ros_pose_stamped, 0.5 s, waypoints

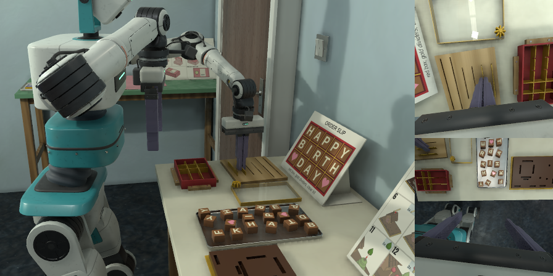R 260 -260 245, 0 0 -100, 0 -100 0, 128. L 513 73 25, 0 -1 -100, -98 -22 0, 1. Base. Camera 335 -1200 562, 5 94 -33, 100 -5 2
right_pose: {position: {x: 0.2600, y: -0.2598, z: 0.2448}, orientation: {x: -1.000, y: 0.000, z: 0.000, w: 0.001}}
right_gripper: {position: 0.1280}
left_pose: {position: {x: 0.5133, y: 0.0733, z: 0.0252}, orientation: {x: 0.780, y: -0.626, z: 0.003, w: 0.001}}
left_gripper: {position: 0.0012}
base: {forward: 0.0000, left: 0.0000, turn_left: 0.000}

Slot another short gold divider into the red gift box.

right_pose: {position: {x: 0.2597, y: -0.2597, z: 0.2448}, orientation: {x: -1.000, y: 0.000, z: -0.001, w: 0.001}}
left_pose: {position: {x: 0.5115, y: 0.0727, z: 0.0568}, orientation: {x: 0.780, y: -0.626, z: -0.001, w: 0.003}}
left_gripper: {position: 0.0031}
base: {forward: 0.0001, left: 0.0000, turn_left: 0.000}
